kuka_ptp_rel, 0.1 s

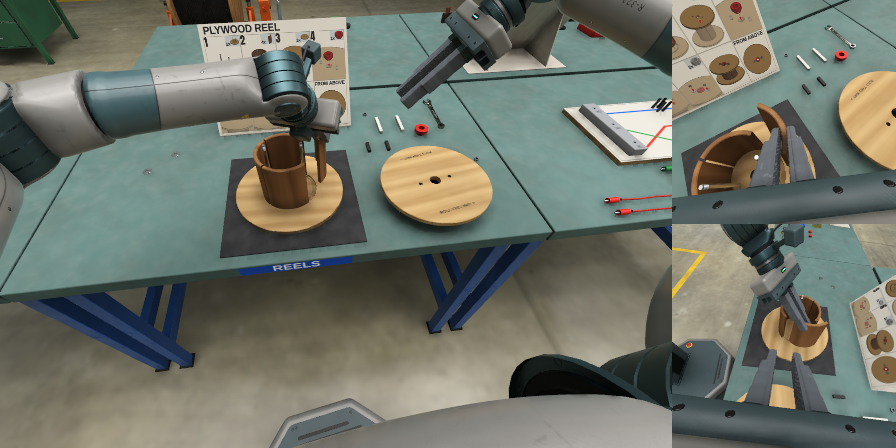R joints 92 64 -79 94 -54 74 -51, 618 -293 1146, 10 69 -72, 99 -15 -1, 24. L joints 90 10 -92 97 -126 68 66, 692 -140 1034, 55 -33 -77, -50 -87 2, 11. Torso joints 731. Base. Camera 129 -23 1449, 59 -16 -79, -26 -97 0

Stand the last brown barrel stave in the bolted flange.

R: PTP_REL {A1 0.02, A2 0.03, A3 0.02, A4 -0.05, A5 0.05, A6 0.06, A7 -0.04}
L: PTP_REL {A1 0.08, A2 0.12, A3 -0.17, A4 0.32, A5 -0.05, A6 0.01, A7 0.25}
L: GRIP(0.0)
